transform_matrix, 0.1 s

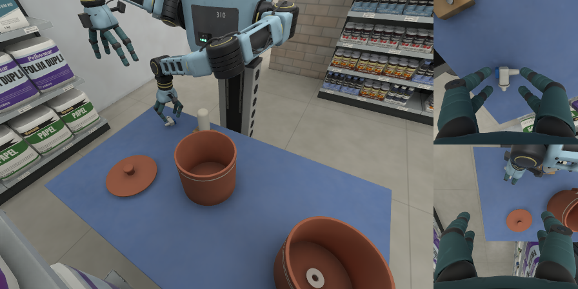R 444 -169 358, 0 0 -100, 0 100 0, 112, tips 19 -66 131, 19 66 131, -19 66 131, -19 -66 131. L 329 -131 58, 9 -4 -99, 90 -42 10, 45, tips 19 31 131, 19 -31 131, -19 -31 131, -19 31 131. Base. Camera 819 436 596, -58 -38 -72, -51 86 -5
right matrix: -1.000 0.000 -0.002 0.444 0.000 1.000 0.001 -0.169 0.002 0.001 -1.000 0.358; gripper: 0.112; thumb: 0.019 -0.066 0.131; index: 0.019 0.066 0.131; middle: -0.019 0.066 0.131; ring: -0.019 -0.066 0.131
left matrix: 0.422 0.902 0.094 0.329 0.907 -0.419 -0.042 -0.131 0.001 0.103 -0.995 0.058; gripper: 0.045; thumb: 0.019 0.031 0.131; index: 0.019 -0.031 0.131; middle: -0.019 -0.031 0.131; ring: -0.019 0.031 0.131
base: 0.000 0.000 0.000

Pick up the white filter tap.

right matrix: -1.000 0.000 -0.001 0.444 0.000 1.000 0.001 -0.169 0.001 0.001 -1.000 0.357
left matrix: 0.429 0.898 0.094 0.328 0.903 -0.427 -0.044 -0.131 0.000 0.104 -0.995 0.024; gripper: 0.046; index: 0.019 -0.032 0.131
